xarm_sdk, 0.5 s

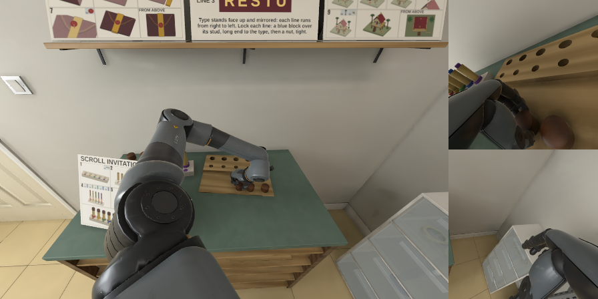R 543 -205 431, 0 0 -100, 100 0 0, 96, tips 17 -13 122, 29 106 123, 6 107 125, -18 107 121. L 474 412 32, 0 1 -100, 2 -100 -1, 30, tips 16 -24 123, 26 -71 124, 6 -71 124, -13 -41 61. Base. Head 52 37. Camera 104 69 636, 49 63 -60, 79 -62 0
right.set_servo_cartesian([543.3, -204.9, 430.8, -180.0, 0.0, 89.9])
right.set_gripper_position(850)
right.move_thumb(16.8, -12.7, 121.9)
right.move_index(29.1, 106.0, 123.5)
right.move_middle(5.6, 107.0, 124.6)
right.move_ring(-18.0, 106.8, 121.1)
left.set_servo_cartesian([474.4, 411.8, 31.7, -179.5, 0.1, 0.9])
left.set_gripper_position(269)
left.move_thumb(16.2, -24.4, 122.9)
left.move_index(25.8, -71.3, 124.2)
left.move_middle(5.6, -71.3, 123.8)
left.move_ring(-13.3, -40.6, 60.8)
base.move(0.0, 0.0, 0.0)
head.move(52.0, 37.1)

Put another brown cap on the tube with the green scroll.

left.set_servo_cartesian([446.8, 450.6, 101.3, -179.6, 1.9, 1.7])
left.set_gripper_position(137)
left.move_thumb(20.2, -53.3, 113.0)
left.move_index(24.7, -54.3, 120.2)
left.move_middle(5.6, -56.2, 118.9)
left.move_ring(-13.3, -41.6, 56.9)
base.move(0.1, 0.1, 0.0)
